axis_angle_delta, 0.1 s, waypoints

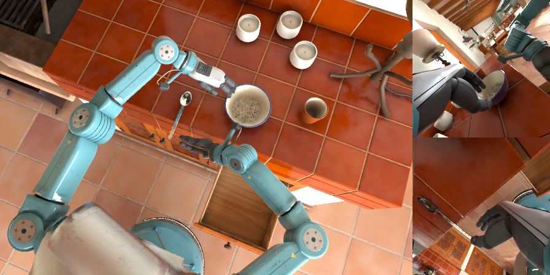R 512 11 881, -1 100 0, 0 0 -100, 26, tips 15 27 125, 21 67 125, 4 67 125. L 671 -54 981, 3 -37 -93, -8 92 -37, 30, tips 15 -24 124, 21 -69 125, 4 -69 125. Camera 305 -156 1857, 24 10 -97, 37 -93 -1

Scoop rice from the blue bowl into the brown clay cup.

right position: 0.0 1.5 0.0; rotation: 0.22 0.35 -0.91 0.1; gripper: 2.3; thumb: 0.0 0.2 -0.1; index: 0.0 -0.1 0.0; middle: 0.0 -0.1 0.0
left position: 0.1 -0.7 -1.9; rotation: -0.48 -0.11 -0.87 0.1; gripper: 2.8; thumb: 0.0 0.0 0.1; index: 0.0 0.0 0.1; middle: 0.0 0.0 0.0
